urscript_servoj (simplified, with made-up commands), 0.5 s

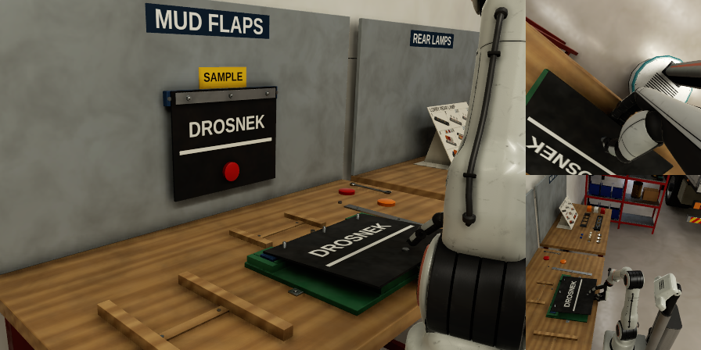R joints 75 7 127 19 54 65, 324 -406 64, 87 4 -49, -49 -2 -87, 22, tips 22 45 177, 33 88 178, 9 89 178, -14 57 94, -30 55 85. Torso joints 508. Base. Camera -114 525 460, 68 -69 -23, -71 -70 1
servoj([1.3086, 0.1194, 2.2095, 0.3230, 0.9424, 1.1346])
rq_move(213)
set_thumb([0.022, 0.045, 0.177])
set_index([0.033, 0.088, 0.178])
set_middle([0.009, 0.089, 0.178])
set_ring([-0.014, 0.057, 0.094])
set_little([-0.030, 0.055, 0.085])
set_torso([0.508])
set_base([0.000, 0.000, 0.0000])

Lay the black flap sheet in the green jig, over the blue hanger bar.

servoj([1.1146, 0.1477, 2.1324, -0.1276, 0.9524, 1.6942])
rq_move(211)
set_thumb([0.021, 0.045, 0.177])
set_index([0.035, 0.092, 0.179])
set_middle([0.009, 0.088, 0.177])
set_little([-0.029, 0.055, 0.085])
